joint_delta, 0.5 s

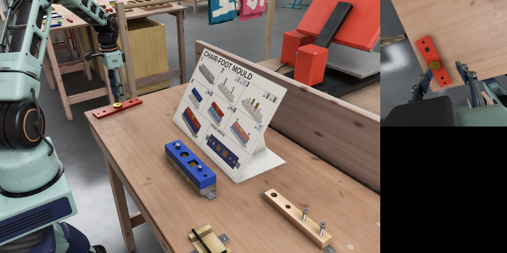R joints -55 42 -7 83 5 56 48, 397 439 967, 0 -1 -100, -2 -100 1, 74. Torso joints 394. Base. Camera 83 -696 1506, 42 74 -53, 86 -52 -4

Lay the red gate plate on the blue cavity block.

R497561527446486486443500 B500500500
